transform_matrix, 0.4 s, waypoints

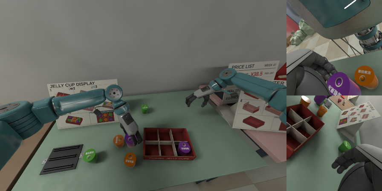R 542 -376 953, 0 0 -100, 17 98 0, 72, tips 15 3 124, 22 90 125, 4 90 125. L 370 29 950, -1 1 -100, 77 64 0, 48, tips 15 -14 124, 21 -77 125, 4 -76 125. Base. Camera 149 -8 1384, 77 -7 -64, -9 -100 0
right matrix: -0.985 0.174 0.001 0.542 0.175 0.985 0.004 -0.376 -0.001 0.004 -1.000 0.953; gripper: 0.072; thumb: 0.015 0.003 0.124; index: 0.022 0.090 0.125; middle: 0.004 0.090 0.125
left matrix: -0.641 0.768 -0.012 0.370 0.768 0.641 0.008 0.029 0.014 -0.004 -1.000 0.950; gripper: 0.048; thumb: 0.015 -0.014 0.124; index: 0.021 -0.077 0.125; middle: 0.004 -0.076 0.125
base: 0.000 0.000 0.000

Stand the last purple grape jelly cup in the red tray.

right matrix: -0.985 0.173 0.003 0.542 0.173 0.985 0.002 -0.376 -0.002 0.003 -1.000 0.953
left matrix: -0.642 0.766 -0.004 0.419 0.766 0.642 0.002 -0.073 0.004 -0.002 -1.000 0.944; gripper: 0.034; thumb: 0.016 -0.023 0.123; index: 0.021 -0.071 0.124; middle: 0.004 -0.073 0.124
